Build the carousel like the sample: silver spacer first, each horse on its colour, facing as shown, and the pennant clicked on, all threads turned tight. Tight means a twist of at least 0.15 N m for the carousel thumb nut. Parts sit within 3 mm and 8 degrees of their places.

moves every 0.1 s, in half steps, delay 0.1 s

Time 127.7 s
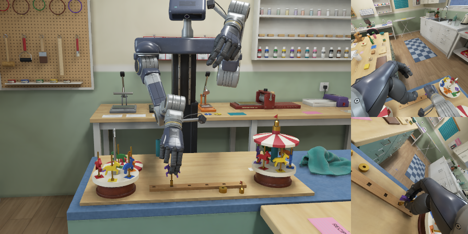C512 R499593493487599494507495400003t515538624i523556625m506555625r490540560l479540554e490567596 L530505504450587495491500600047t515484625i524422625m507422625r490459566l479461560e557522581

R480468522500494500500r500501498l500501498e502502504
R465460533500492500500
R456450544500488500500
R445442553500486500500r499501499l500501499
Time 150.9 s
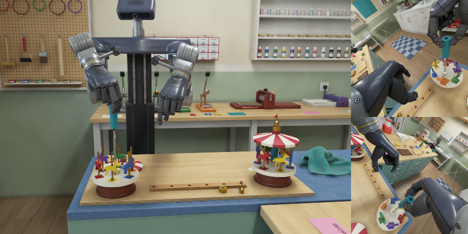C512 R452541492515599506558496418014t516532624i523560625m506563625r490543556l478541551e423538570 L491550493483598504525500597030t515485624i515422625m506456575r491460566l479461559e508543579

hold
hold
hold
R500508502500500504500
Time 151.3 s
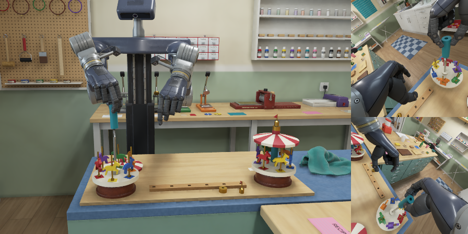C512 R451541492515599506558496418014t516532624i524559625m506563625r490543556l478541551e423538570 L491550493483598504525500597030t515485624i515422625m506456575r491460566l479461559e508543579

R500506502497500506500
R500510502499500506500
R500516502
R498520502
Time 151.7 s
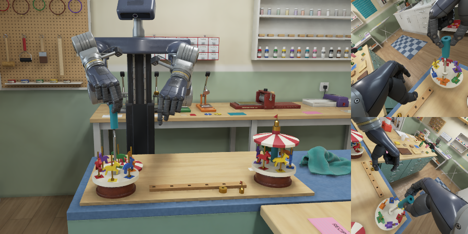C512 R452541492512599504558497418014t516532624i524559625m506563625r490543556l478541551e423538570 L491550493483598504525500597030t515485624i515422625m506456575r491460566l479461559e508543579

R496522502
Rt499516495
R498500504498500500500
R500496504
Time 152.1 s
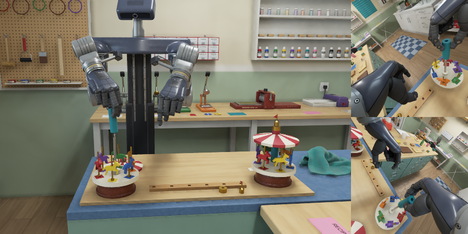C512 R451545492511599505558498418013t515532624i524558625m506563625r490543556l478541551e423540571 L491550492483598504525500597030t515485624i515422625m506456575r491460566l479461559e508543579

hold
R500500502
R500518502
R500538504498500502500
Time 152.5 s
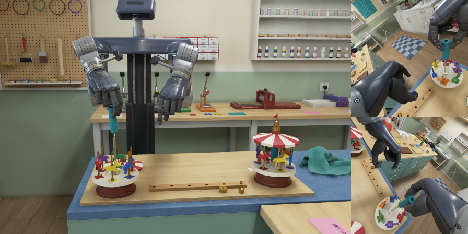C512 R452545492511599504558497418013t515532624i524558625m506563625r490543556l478541551e423541571 L491550493483598504525500597030t515485624i515422625m506456575r491460566l479461559e508543579

R503554506
R503560506496500504500
R500572504t501516495i499496498m500491496e506538522
R500574500498500504500i499499499m500489495
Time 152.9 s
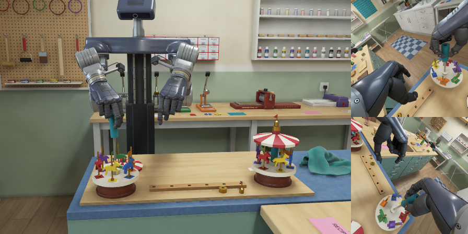C512 R452556493509600502558496419010t515534624i523554624m506565625r490543556l478541551e423548574 L492550493483598504525500597030t515485624i515422625m506456575r491460566l479461559e508543579

R500568500498500504500
R498560502498500504500
R498548504496500502500
R500536502
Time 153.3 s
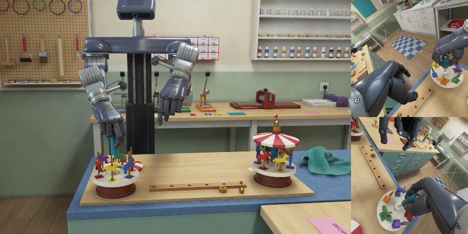C512 R452571493506600501558498419011t516534624i523555624m507564624r490543556l478541551e424555579 L491550493483598504525500597030t515485624i515422625m506456575r491460566l479461559e508543579

R500526502t498514495i500499500
R500518502
R500510502
hold
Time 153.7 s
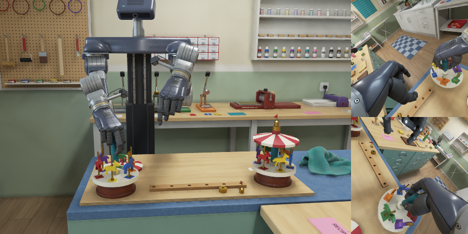C512 R453576493506600500558497419011t516534624i523555624m507564625r490543556l478541551e423559581 L491550493483598504525500597030t515485624i515422625m506456575r491460566l479461559e508543579

R498498502
hold
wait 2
R498496502502500500500t497511496i500501500m500492497
R498492500504496496500t496509497i500502500m500493497
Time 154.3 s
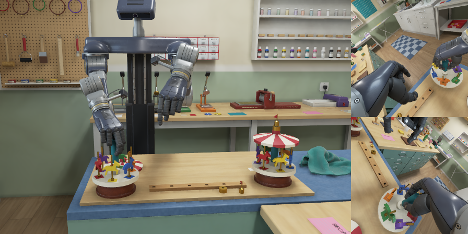C512 R452577493506600500558497419011t516534624i523555624m507565625r490543556l478541551e423559581 L491550493483598504525500597030t515485624i515422625m506456575r491460566l479461559e508543579

R498490500507494491500t497507498i500503501m500493498
R496490498513490487500t497507498m499494498
R494494499515488483500t498506498
R494496499516486480500m499493498
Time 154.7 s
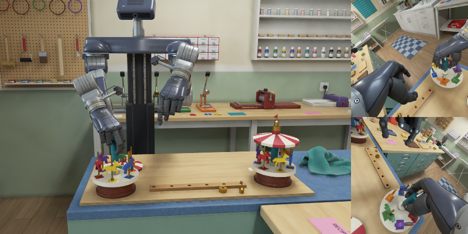C512 R452575493513599509563499422014t514532624i523559625m507565625r490543556l478541551e422555578 L491550493483598504525500597030t515485624i515422625m506456575r491460566l479461559e508543579

R494500499516486479500t499506498i500498499m500494498
R494506499516486479500i500497499
R496510498515490485500i500498499
R496510500r500500501l500500501
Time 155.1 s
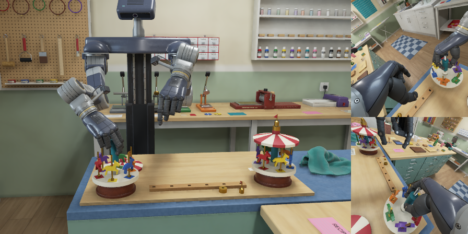C512 R452576492526594523570498429014t514532624i523558625m507564625r490543556l478541551e418548573 L491550493483598504525500597030t515485624i515422625m506456575r491460566l479461559e508543579

R498510502502498498500i500499500
R498512504
R498512502
R498512502t500505499m500496499r500499500
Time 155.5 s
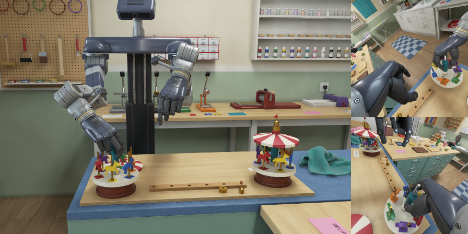C512 R452578492528593525571498430014t514531624i524558625m507564625r490543557l478541552e417545571 L491550493483598504525500597030t515485624i515422625m506456575r491460566l479461559e508543579

R498510504t500504499i499500500m500497499r500499501l501500501
R498510504t500505499l501499501
R498510502m499496499
R498510502i500499499r500500501
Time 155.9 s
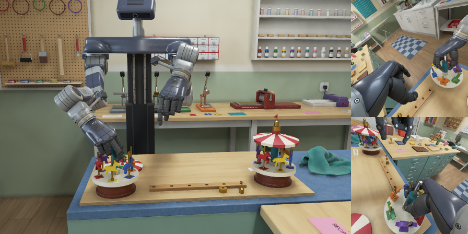C512 R452581492528593525571498430015t514531624i523559625m507564625r490542558l479541552e417546572 L491550493483598504525500597030t515485624i515422625m506456575r491460566l479461559e508543579

R498508504t500506499
Rt500507498i500498499
R500500502r500500499
Rm500495498l500501500
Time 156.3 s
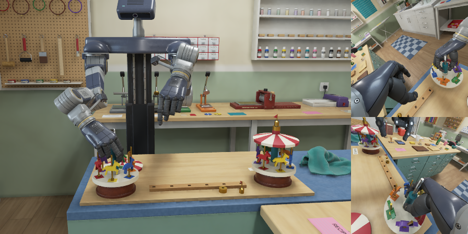C512 R452583492528593525571498430015t515532624i523559625m506564625r490542559l479540553e416547572 L491550493483598504525500597030t515485624i515422625m506456575r491460566l479461559e508543579

hold
Rt499504499i500499500m500497499
Rt500501500m500499500l500499500
Rt500499500i500501500m500501500
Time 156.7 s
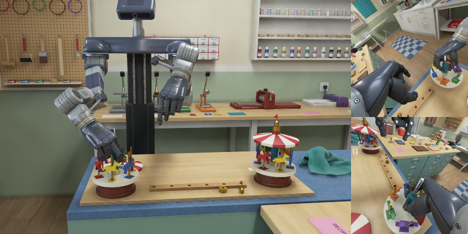C512 R452583492527593525571498430015t515531624i523559625m506564625r490542558l478541553e416546572 L491550493483598504525500597030t515485624i515422625m506456575r491460566l479461559e508543579

Rt500498500i500503500m500503500
Rt500497500i500504500m500504500
Rt500497500i500504500
Ri500505500m500501500r500500502l501500502
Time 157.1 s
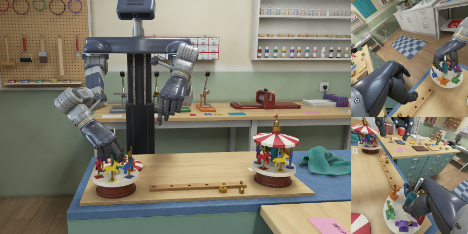C512 R452583492527593525571498430021t515528624i523562625m506567625r490542558l478540552e416546572 L491550492483598504525500597030t515485624i515422625m506456575r491460566l479461559e508543579

Rr500500504l501498503
Rt500499500i500503500r500499503l501499505
hold
R501494506r500500502l500500503
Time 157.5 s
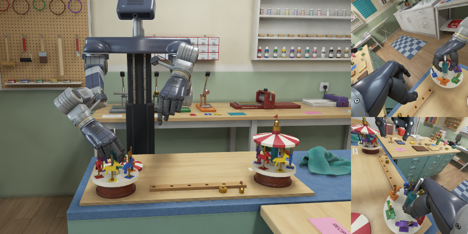C512 R452583492527593525571498430026t515527624i523567625m506568625r490541561l479539557e416546572 L491550493483598504525500597030t515485624i515422625m506456575r491460566l479461559e508543579

R503484508r500500502
R507474509l500500502
R509464511r500500502
R511458513
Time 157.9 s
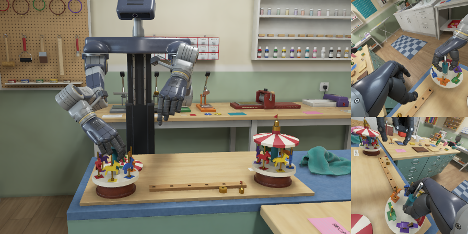C512 R453579493528593525571498430026t515526624i523567625m506568625r490541563l479539559e417547572 L491550492483598504525500597030t515485624i515422625m506456575r491460566l479461559e508543579

R513458511
R511466511r500499501
R505480508
Rr500499501
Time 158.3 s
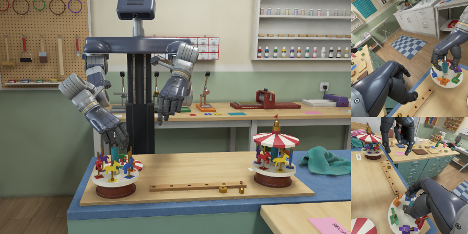C512 R455571495527593525571498430026t515526624i523567625m506568625r490541565l479539560e419546572 L491550493483598504525500597030t515485624i515422625m506456575r491460566l479461559e508543579

hold
hold
R507478507496502502500t500494500i500507500m500506500
R517454515493502507500t500491500i500509500m500508500
R526434520491502511500
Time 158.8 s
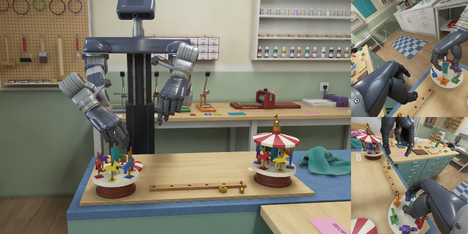C512 R456569495527593524571498429029t515525625i523569625m506569625r490540566l479539560e420546573 L491550492483598504525500597030t515485624i515422625m506456575r491460566l479461559e508543579

R530424523491502511500
R531432531489500513500
R521452536489502513500
R514476545489502513500
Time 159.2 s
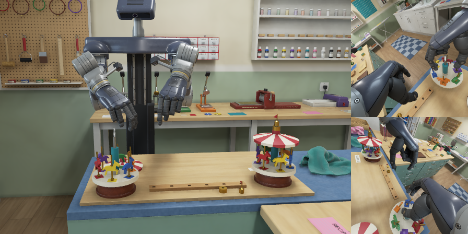C512 R461555499519597516570498429043t515518624i523576625m506576625r490540566l479539560e425545574 L491550493483598504525500597030t515485624i515422625m506456575r491460566l479461559e508543579

R509496553487502515500
R504516570484502519500
R503530586482502522500
R502536594482504522500
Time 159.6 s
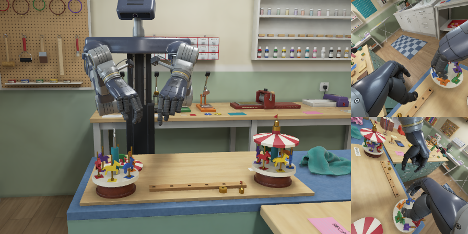C512 R463554510507600506569499427043t515517624i523576625m506576625r490540566l479539560e429554580 L491550492483598504525500597030t515485624i515422625m506456575r491460566l479461559e508543579

R500540594482504522500
R497546585484502521500
R494554567486502519500
R488566545487502515500
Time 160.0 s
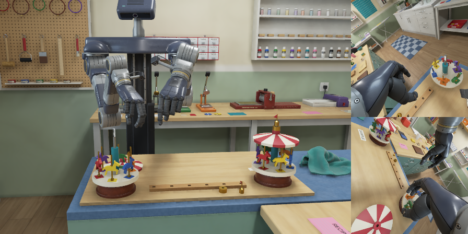C512 R463562529491599491567499426043t515517624i523576625m506576625r490540566l479539560e427571594 L492550493483598504525500597030t515485624i515422625m506456575r491460566l479461559e508543579

R483578530489502513500
R480590520491502511500
R479596516493502511500
R479590512493502509500
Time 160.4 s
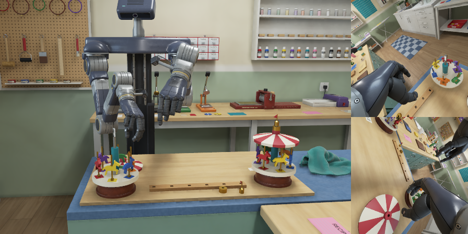C512 R459579536481597483566499425043t515517624i523576625m506576625r490540566l479539560e420582609 L491550493483598504525500597030t515485624i515422625m506456575r491460566l479461559e508543579

R481580508493500507500
R484562503496500504500
R488542499
R494520499
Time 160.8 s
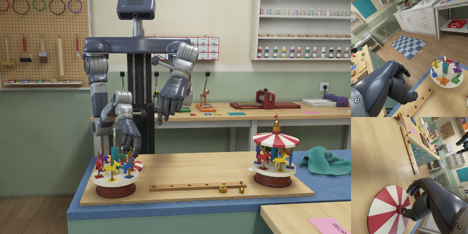C512 R455597538476595479565500424043t515517624i523576625m506576625r490540566l479539560e413588622 L491550493483598504525500597030t515485624i515422625m506456575r491460566l479461559e508543579

R492518501500500502500
hold
Rt503500500
hold
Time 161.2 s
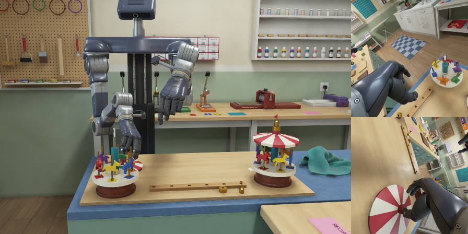C512 R455597538475594478565500424043t513517624i523576625m506576625r490540566l479539560e412588622 L492550493483598504525500597030t515485624i515422625m506456575r491460566l479461559e508543579

Rt503501501
hold
hold
Rt503500501
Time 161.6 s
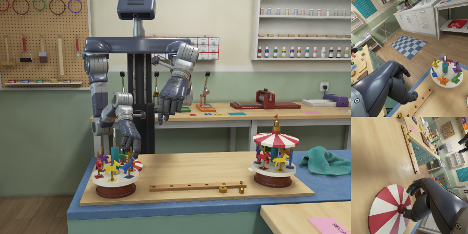C512 R455597538474594478565500424043t514518624i523576625m506576625r490540566l479539560e413588622 L492550493483598504525500597030t515485624i515422625m506456575r491460566l479461559e508543579

hold
hold
Rt504500501
hold
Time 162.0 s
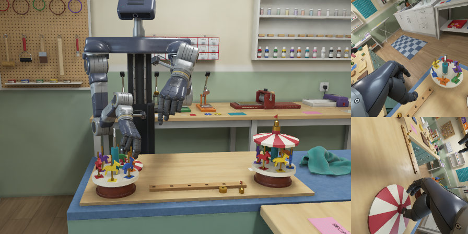C512 R455597538474594478565500424043t514517624i523576625m506576625r490540566l479539560e413588621 L492550493483598504525500597030t515485624i515422625m506456575r491460566l479461559e508543579

hold
R496510500
R500500502
R500502502
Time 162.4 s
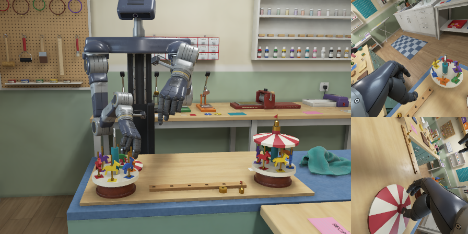C512 R455597538474594479565501424043t515518625i523576625m506576625r490540566l479539560e413588621 L492550493483598504525500597030t515485624i515422625m506456575r491460566l479461559e508543579

R496514500
R494520503
hold
Rt504501500
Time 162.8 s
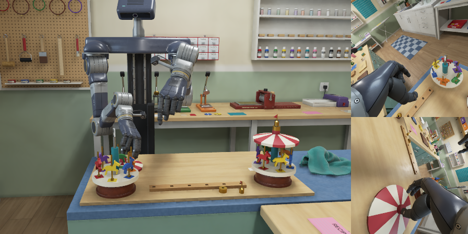C512 R455597538475594478565500424044t514517625i523576625m506576625r490540566l479539560e412588622 L491550493483598504525500597030t515485624i515422625m506456575r491460566l479461559e508543579

hold
hold
R496512500t505501500
R498500504
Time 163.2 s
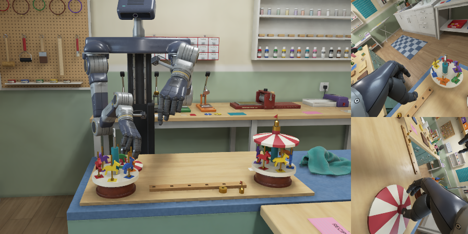C512 R455597538474594478565500424044t514517624i523576625m506576625r490540566l479539560e413588621 L492550493483598504525500597030t515485624i515422625m506456575r491460566l479461559e508543579

R498502502
R496514500
R494518501
R494520503
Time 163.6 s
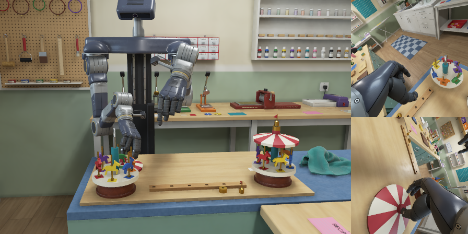C512 R455597537475594478565500424044t516517624i523576625m506576625r490540566l479539560e413588622 L491550492483598504525500597030t515485624i515422625m506456575r491460566l479461559e508543579

hold
Rt504501501
hold
R490520501505498494500
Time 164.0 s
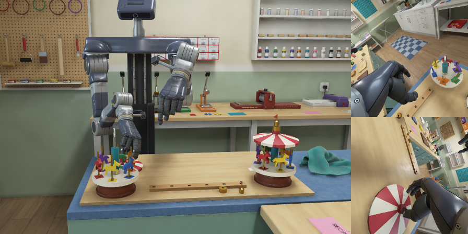C512 R455597538474594478565500424043t515517624i523576625m506576625r490540566l479539560e413588622 L492550493483598504525500597030t515485624i515422625m506456575r491460566l479461559e508543579

R482520506513492485500
R477522508518486478500t505500501
R473524508520484474500
R473526508520484476500t504494502
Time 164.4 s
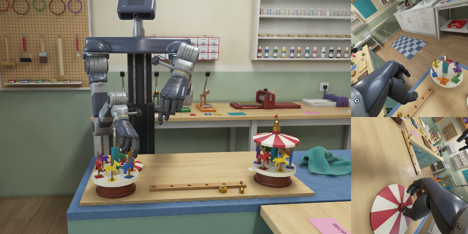C512 R454597539484598485569500428038t516523624i523576625m506576625r490540566l479539560e412588621 L492550493483598504525500597030t515485624i515422625m506456575r491460566l479461559e508543579

R475528510520486478500t502490502
R481534510515488483500t500485503
R487542511509492491500t499480503
R491544511506496497500t497476504
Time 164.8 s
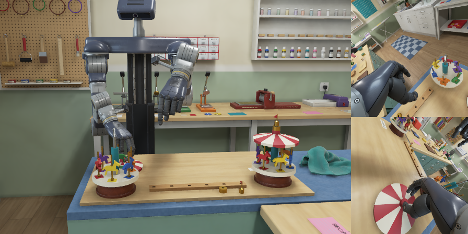C512 R450597540501600496576496435028t520532622i523576625m506576625r490540566l479539560e411587619 L492550493483598504525500597030t515485624i515422625m506456575r491460566l479461559e508543579

Rt496472504
Rt496467504
Rt495464503
Rt494468504
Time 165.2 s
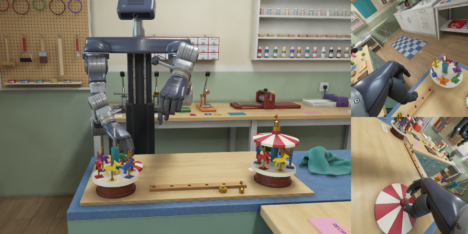C512 R450598540503600497576495436027t519533621i523576625m506576625r490540566l479539560e410587619 L492550493483598504525500597030t515485624i515422625m506456575r491460566l479461559e508543579

Rt495488504i500496500m500495500
Rt496491503
Rt496492503i500496500m500495500
Rt497491504i500496500m500495500
